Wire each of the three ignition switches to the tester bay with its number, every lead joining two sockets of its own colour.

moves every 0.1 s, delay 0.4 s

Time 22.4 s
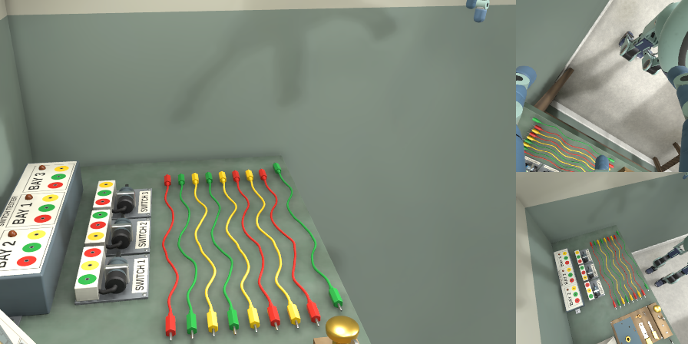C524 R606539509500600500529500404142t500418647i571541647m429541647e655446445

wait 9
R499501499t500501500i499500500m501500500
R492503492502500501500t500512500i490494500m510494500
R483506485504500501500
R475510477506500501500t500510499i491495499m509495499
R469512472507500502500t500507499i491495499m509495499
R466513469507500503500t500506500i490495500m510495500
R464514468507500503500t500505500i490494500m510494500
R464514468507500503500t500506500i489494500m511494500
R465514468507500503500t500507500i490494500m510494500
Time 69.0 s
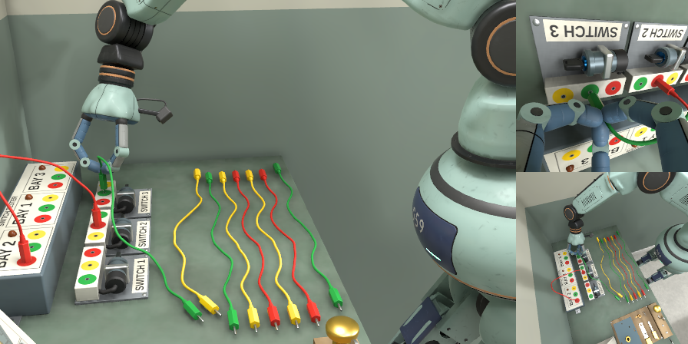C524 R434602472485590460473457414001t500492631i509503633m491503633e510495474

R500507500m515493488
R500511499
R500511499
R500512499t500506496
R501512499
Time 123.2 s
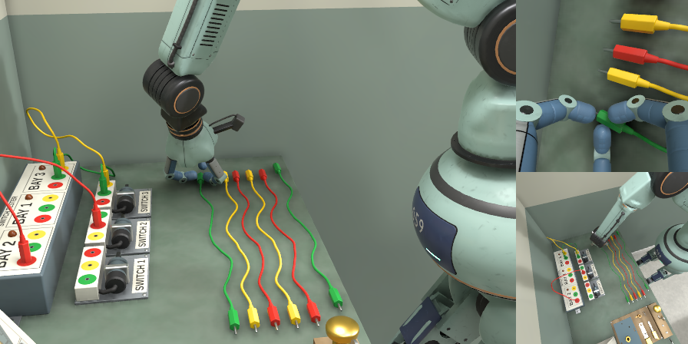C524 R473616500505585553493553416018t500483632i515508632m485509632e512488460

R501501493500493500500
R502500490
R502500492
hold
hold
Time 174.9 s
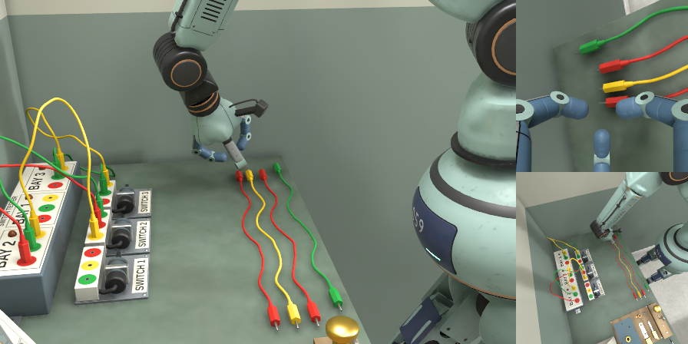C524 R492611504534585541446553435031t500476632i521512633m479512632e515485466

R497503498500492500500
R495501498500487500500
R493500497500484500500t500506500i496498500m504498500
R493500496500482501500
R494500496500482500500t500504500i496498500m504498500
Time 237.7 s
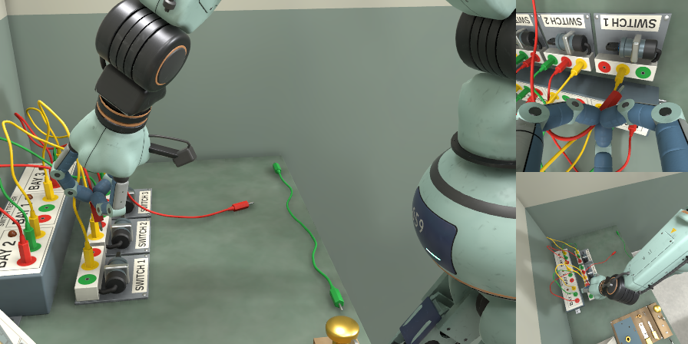C524 R445587422458585532461515409001t500490632i506503629m493506633e527474429

R501514501t500505497i497499498m508494494
R501507500
Ri496499498
hold
hold
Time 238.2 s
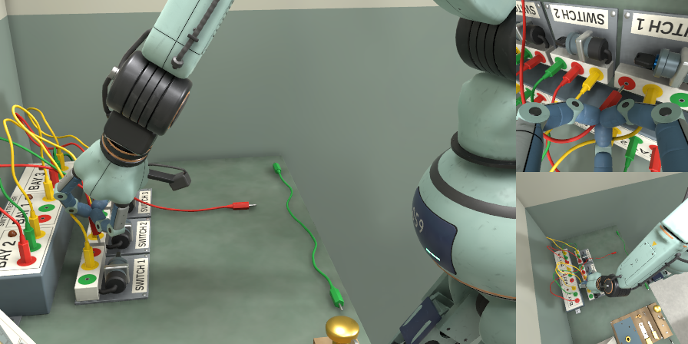C524 R442598427455582536464520409001t500490633i506503630m493506633e521480428

hold
R497502500499501501500
R493504500499501502500
R492505500499501501500
R494505500
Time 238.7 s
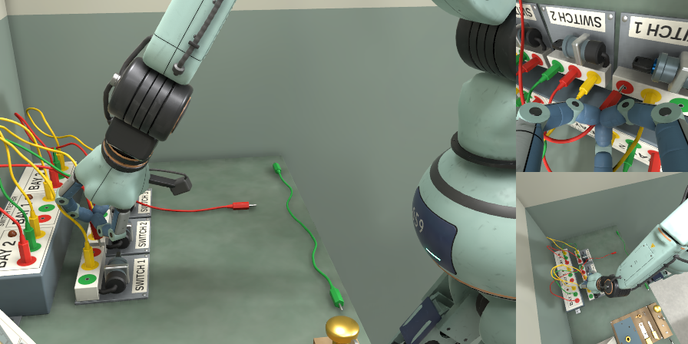C524 R442599427455582536464520409001t500490633i506503630m493506633e521481428

R495504500
R496503500
R499502499499500499500
R502502499497500498500
R504501498494500495500
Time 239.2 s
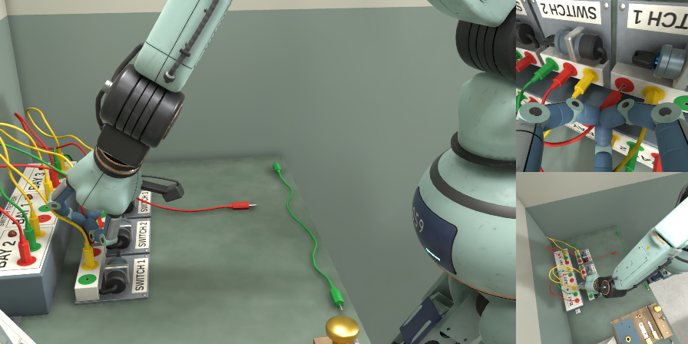C524 R439601427454582535462518409001t500490633i506503630m493506633e519484427

R506501496492500493500
R505502496493500493500t500506496i495498497m509493493
R504503497495500495500t500507495i494498496m510492492
R502503498497500497500t500508495i493497495m511492491
hold
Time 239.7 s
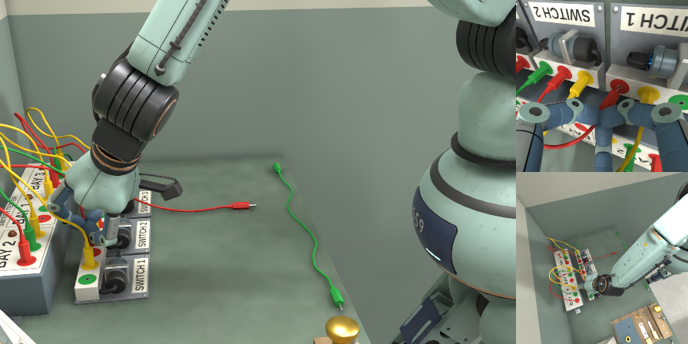C524 R440602426460587529463513408001t500490633i506503630m493506633e519482429

hold
hold
R500507500t500509494i492496494m512491489
R500511500m513490488
R499512500t500510493i491496493
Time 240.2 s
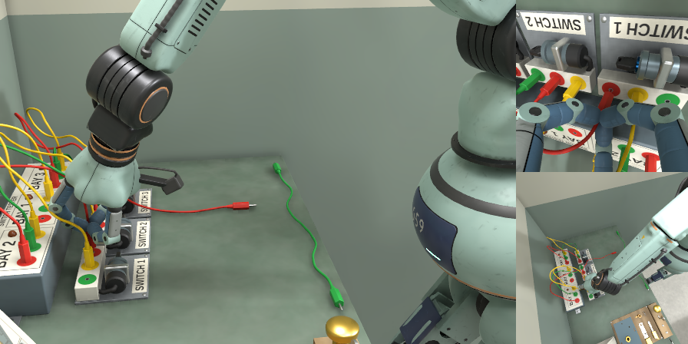C524 R441602425464590525464511407001t500490632i506502630m493506634e519482430

R499514501
R500513500t500510494m514490488
hold
R501510501
hold
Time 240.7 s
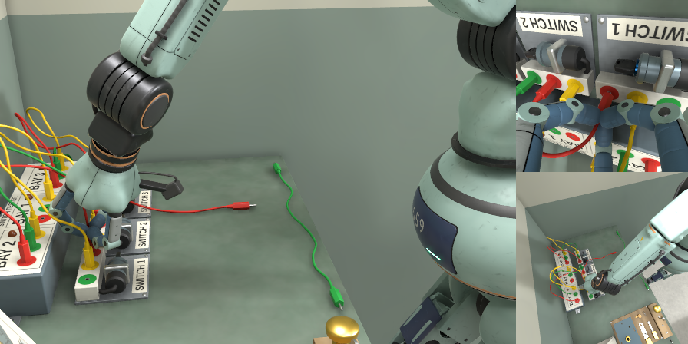C524 R441605425464590525464511407001t500490632i506503629m493507633e518484430

hold
hold
hold
R500504502t500509495i492496495m514490490
R500500502t500505497i497499498m508493493
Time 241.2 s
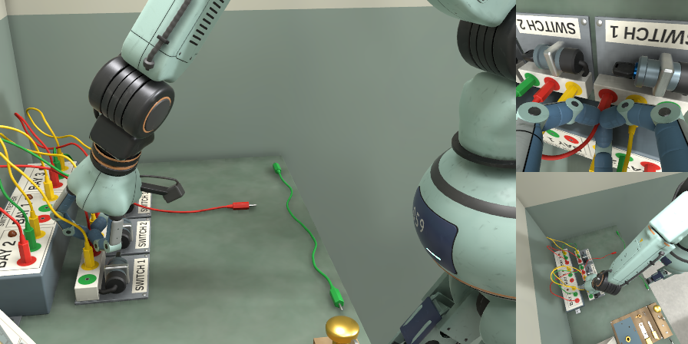C524 R442605425463590525464511407001t500490632i505503629m492506633e518484430

R500498501t500497499i504503501m499499497
R501496501t500493500i508505503m493502499
R503490499t500493501i508505503m492502500
R506483496m493502501
R511474492
R516466489m499500500
R516467490m501499500
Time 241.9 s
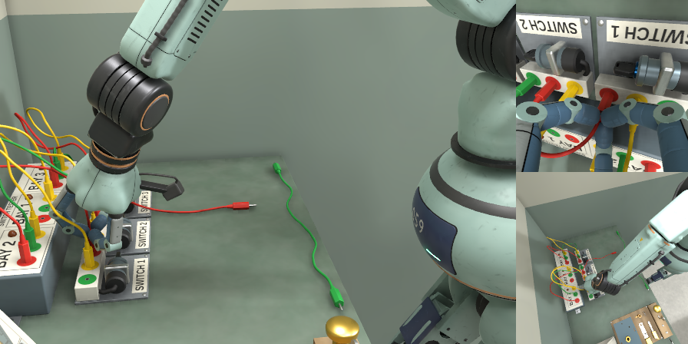C524 R442603425464590525464511407010t500486632i510506631m489507632e519482430

R515470493
R517468493t500501500m501500500
R520460492
R522457491
R523457491500500499500
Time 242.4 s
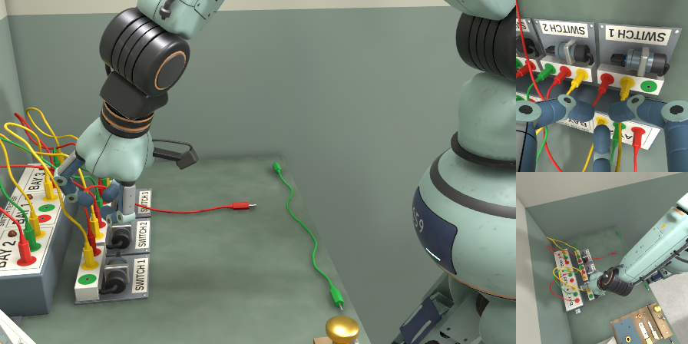C524 R449588421464590525464511407017t500483633i514508633m485508633e530470431

R521461495500499498500
R518467500499497496500
R513477508498494493500
R510486516498491490500
R507492522497489488500
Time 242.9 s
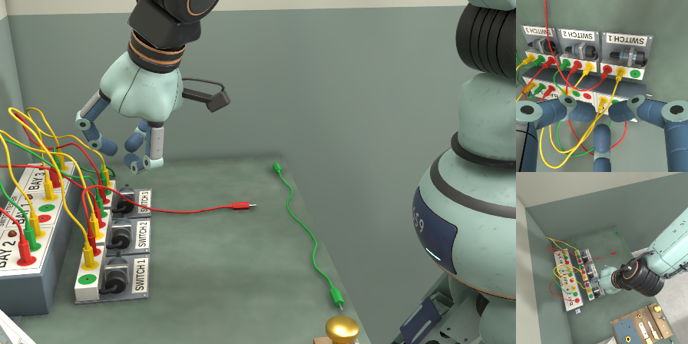C524 R461566417464590524465511407016t500484633i514508633m486508633e547458435

R506495524496489487500
R506499524497488487500
R506503524497488487500
R506509523497488487500
R506515524497488487500
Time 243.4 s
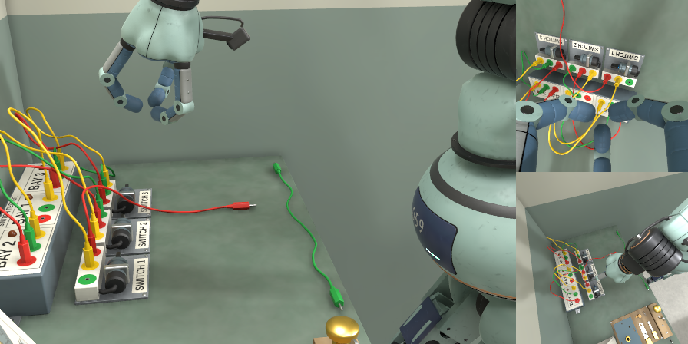C524 R467556424476596516481511403016t500484633i514508633m486508633e552454442

R506520524496488487500
R506522524496488487500
R506524524497487487500
R506524524497487488500
R506523523497488488500
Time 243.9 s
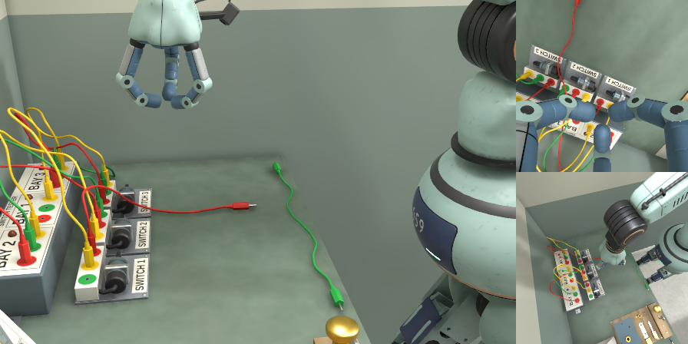C524 R471561437498600507506507400016t500484633i514508633m486508633e546457446

R507523524497488487500
R506524524497488487500
R506524523497488488500
R506526522497489488500
R506529522497489488500
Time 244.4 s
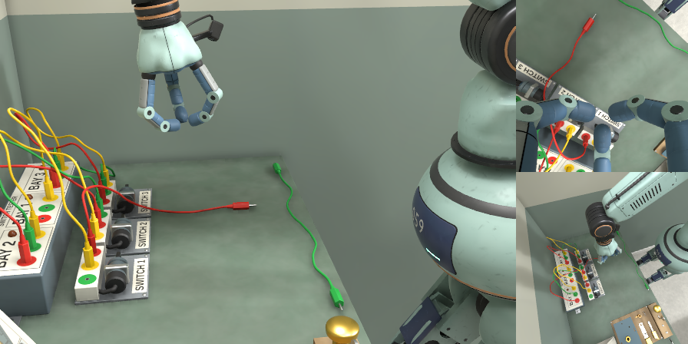C524 R475573450521598503529496404016t500484633i514508633m486508633e532465451

R506532520497489489500
R505533518498490490500
R504530515498492492500
R503522511499494494500
R503513507
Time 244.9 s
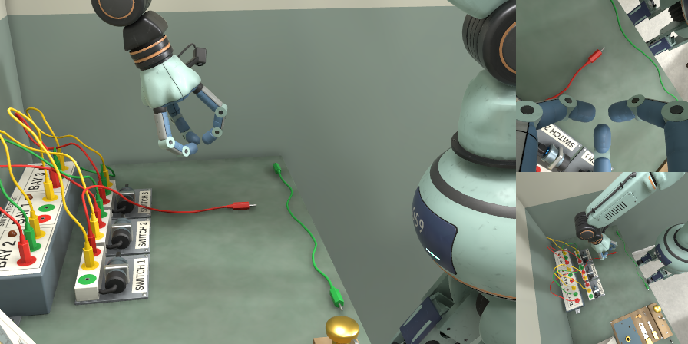C524 R479590463545589504548480415016t500484633i514508633m486508633e518479456

R501504502500499499500
hold
hold
R508510501500501500500
R517521502
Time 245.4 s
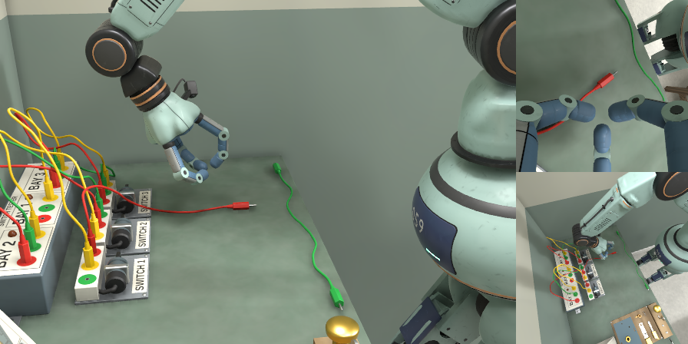C524 R480600469553585507554473420016t500484633i514508633m486508633e511488458

R521526503500502501500
R522528503
R516524502500501500500
R509519501
R503513500
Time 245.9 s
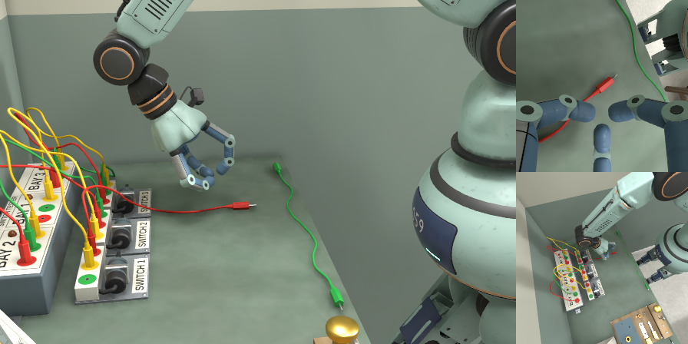C524 R486607469553585506552473419016t500484633i514508633m486508633e511489459

R501509500
R500504500
hold
Rt500499500
hold
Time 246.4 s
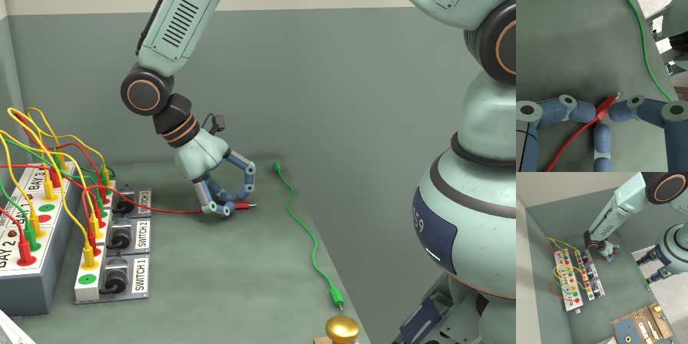C524 R491617470553585506551473418016t500484632i514508633m486509633e508493460

Rt500504500i496498500m504497500
hold
R500501499t500504501i498499500m504497500
Rt500499500m501499499
Rt500502498i495497497m504497497
Ri495497497
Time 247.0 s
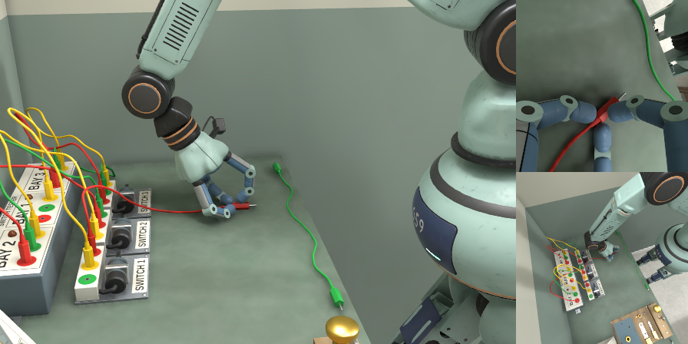C524 R491617470553585506551473418012t500487632i513507633m488507633e508493460

Rt500503498m504498497
R500502500i497499499
Ri499500500m504497497
R500502500i499500501
hold
R500499500
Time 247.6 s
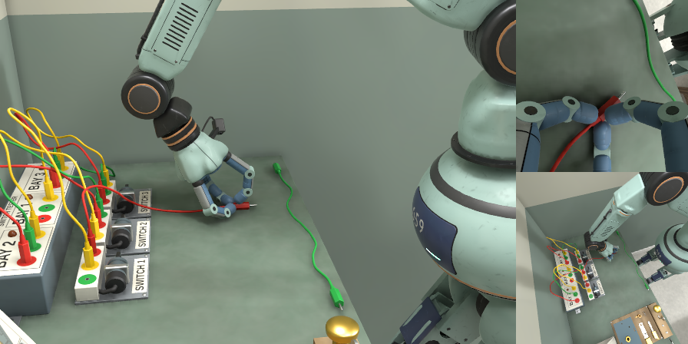C524 R491617470553585506551473418008t500487632i510506630m490507632e508493460

R500495500
R501486500t500504498m504496497
R500479500i496498498m503498498
R500485500i497498498
Ri497498498m504498497
Rt500504498i496498498m505497497
Rt500502499i499499500m503497498
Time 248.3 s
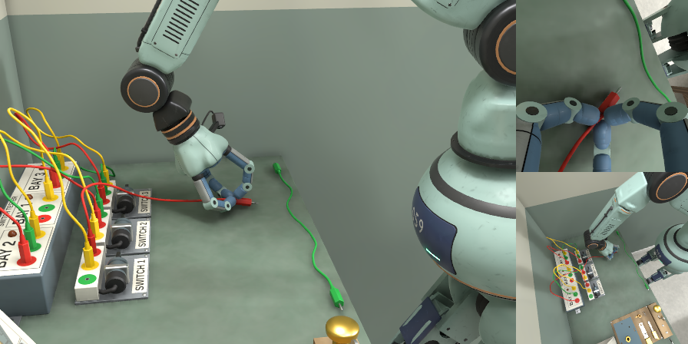C524 R491611470553585506551473418005t500489631i509505631m491505631e510490459

hold
R498495499500500501500t500503499i499499500m504497497
R494484497500501504500
R490472495500501508500
R486460493500502511500t500504498i498499499m505496497
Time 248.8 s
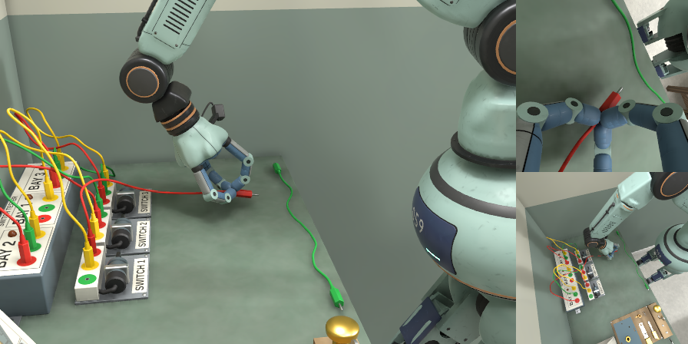C524 R491610470553585506551473418002t500490632i506503629m492506632e511489459

R484454491500502512500t500505497i497498498m506495495
R483451491500502513500
R483451491500503513500m507495495
R483450491500503513500
R481453490500502513500
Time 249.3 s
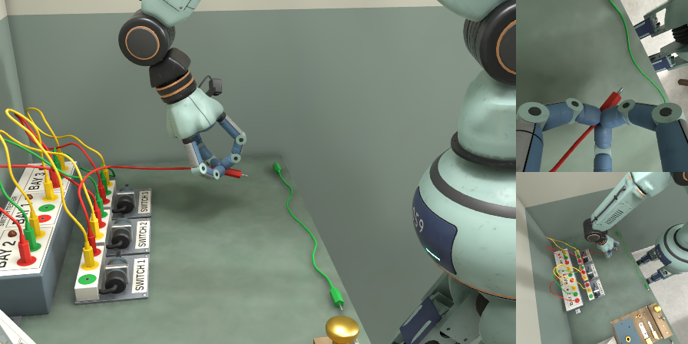C524 R485593467539592504553481417001t500490632i506503629m492506632e522475457

R477459488500502514500
R471466485500503515500
R464476482500503515500
R459484480500503516500
R455489477500503517500t500505497i496498498
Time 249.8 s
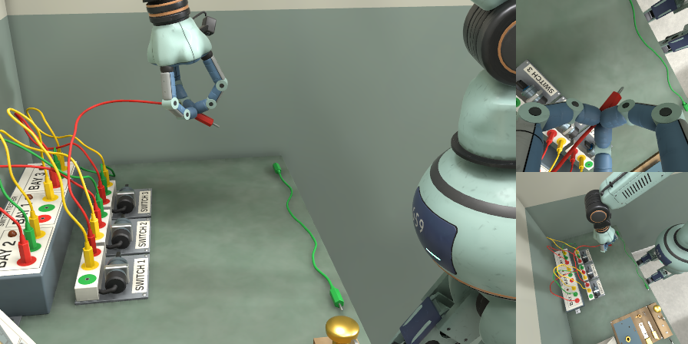C524 R473568461514599503552495415001t500490632i506503629m492506632e539461454

R456493477500503517500t500506496i495498497m508494494
R455498476500503518500t500507496i494497497m509493493
R454503476500503518500t500507495i494497496m510493492
R455507477500503517500
R459514481500502516500
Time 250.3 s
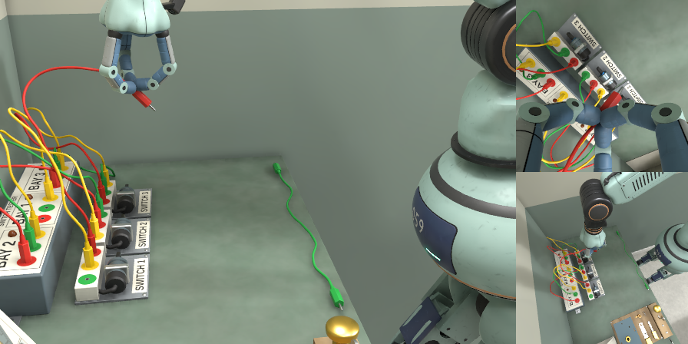C524 R448558448481598503545511412001t500490632i506503630m492506632e539460450

R466525486500502516500
R474535491500502515500
R483543496501502512500
R491546500500502509500
R496543500
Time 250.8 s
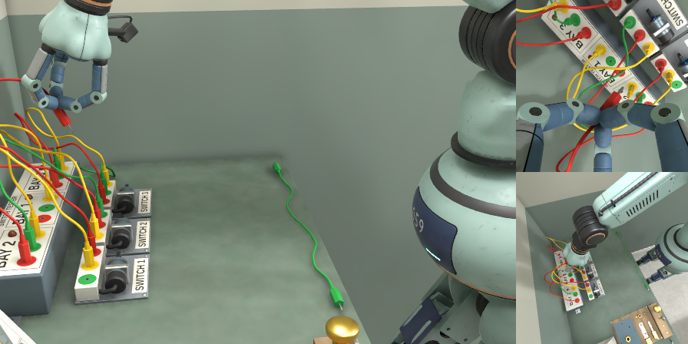C524 R427564438455589504537522410001t500490632i505503630m492506633e531467445

R499534500500500503500
R500524500t500506496i496498497m508494494
R501515500t500505497i496498498m507495495
hold
hold
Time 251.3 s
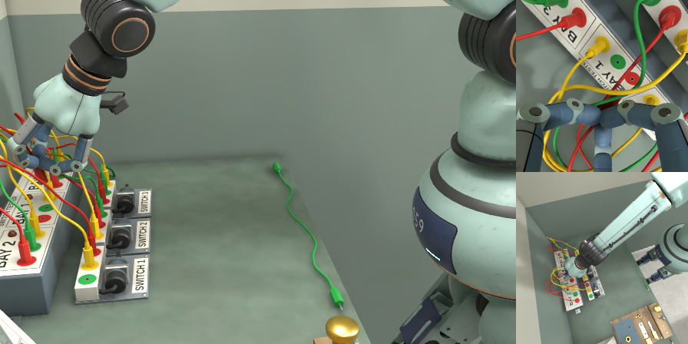C524 R422586436443582505531527409001t500490632i505503630m492506633e521476443

R500500500
hold
hold
R499499502500495498500
R498498503500490497500
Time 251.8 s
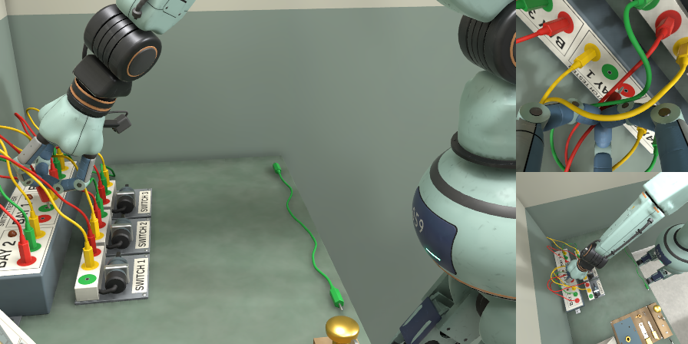C524 R422589436443582505531527409001t500490633i505503630m492506633e519478443

R498498504500488497500
R499498503501488497500
R498498502501487497500
R498498502500486497500
R498498502500485497500
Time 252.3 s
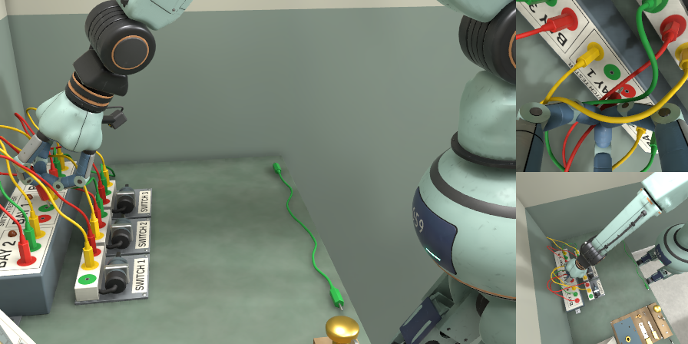C524 R421589437446584499542526413001t500490633i505503630m492506633e519478445

R498497503500485497500
R498497501500487497500
hold
R500500500
R500500500500499500500
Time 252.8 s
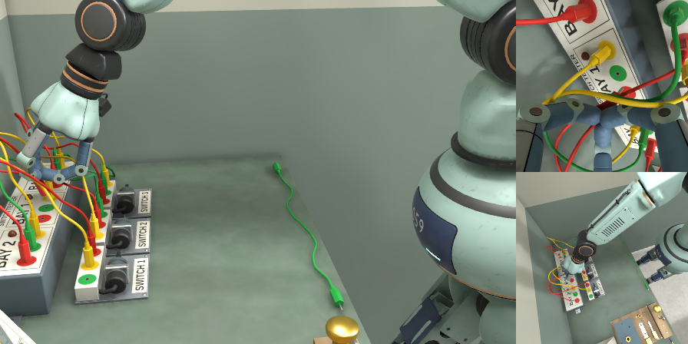C524 R420588438452587486564524427001t500491633i505503630m492506633e518479449

hold
hold
hold
R500502500499506498500
R499503499499512495500
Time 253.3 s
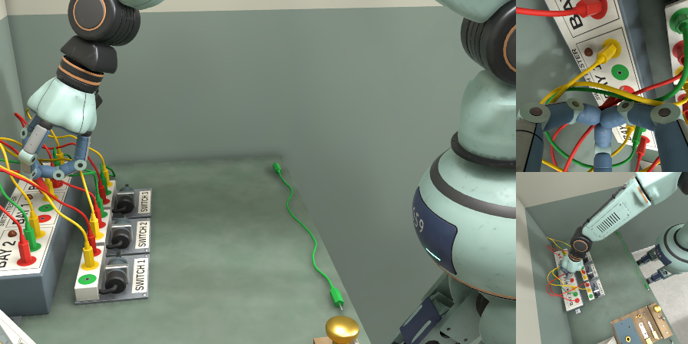C524 R420587438454587483569523432001t500491633i505503630m492506633e517480450

R498503498499515494500
R497502499499516494500
R497503499499516494500
R497503499500516493500
R497503499500515494500
R497502499499513495500
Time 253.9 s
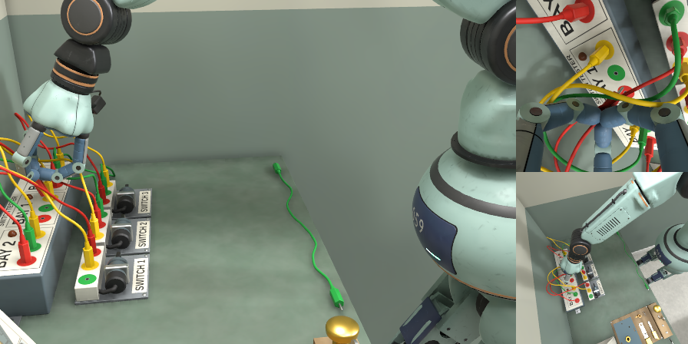C524 R420588438458590490558518420001t500491633i505503630m492506633e516482448

R499501499499508497500
R500500500500503499500
hold
hold
R502499499501505502500
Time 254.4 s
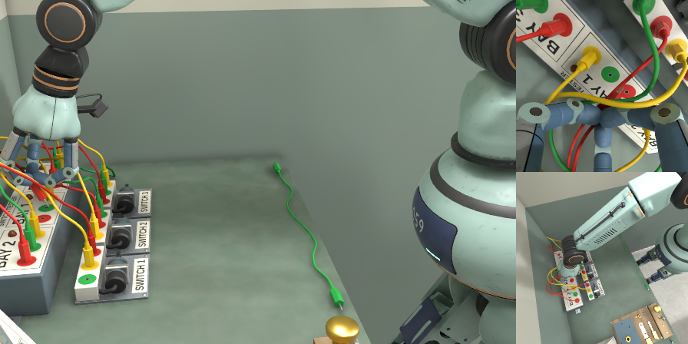C524 R418590438467594499536511407001t500491633i505503630m492506633e513486445

R505498499501511504500
R507497499502514505500
R508498500502515506500
R507498499502515506500
R506497499502515506500
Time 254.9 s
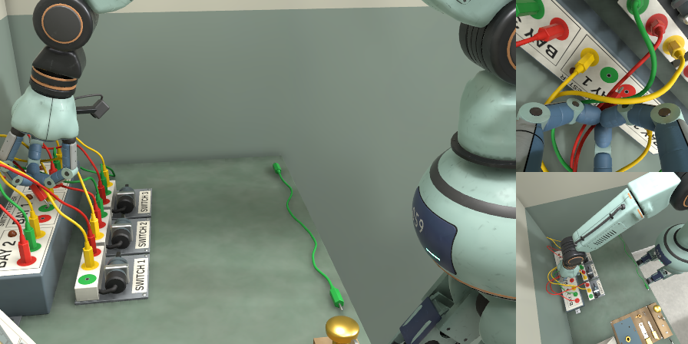C524 R419590438465594502530513405001t500490633i505503630m492506633e514484444

R506497499502515506500
R506498499502513505500
R503499500501508503500
R501500500
hold
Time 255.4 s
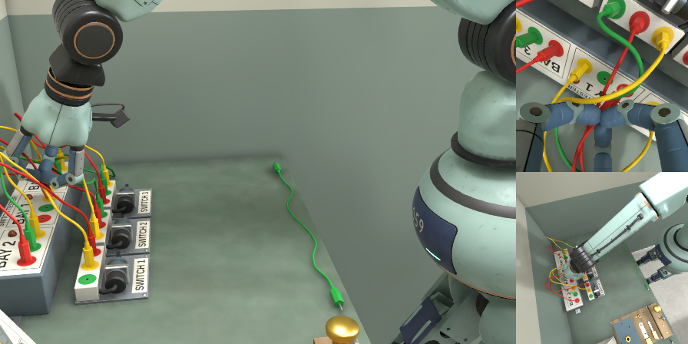C524 R423588438457589516501518402001t500490633i505503630m492506633e518480440

hold
hold
hold
hold
R501500500
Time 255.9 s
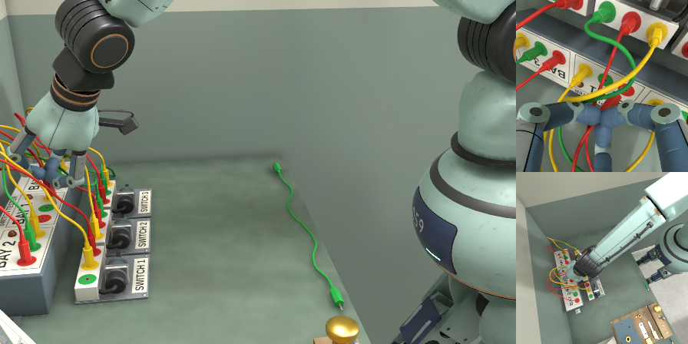C524 R424588438456587521490519402001t500490633i505503630m492506633e519480439

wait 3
R496501501499496495500
R493502502498491491500
R492502502497489490500
R491502502497488489500
R491502502497488489500
R490502501496487489500
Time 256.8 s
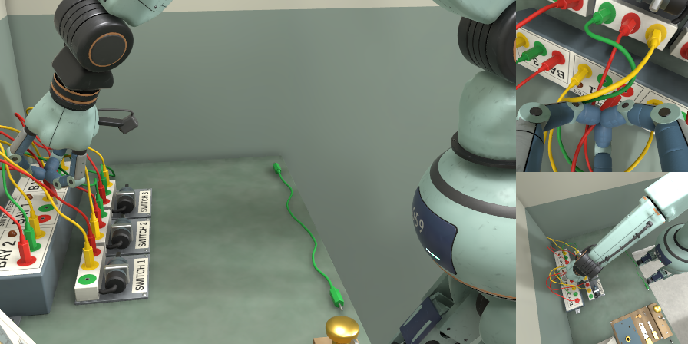C524 R423588438460590519495519402001t500491633i505503630m492506633e517482440

R490502502496487489500
R491503501497488489500
R491502501497488489500
R492502501497490491500
R496502501498494495500
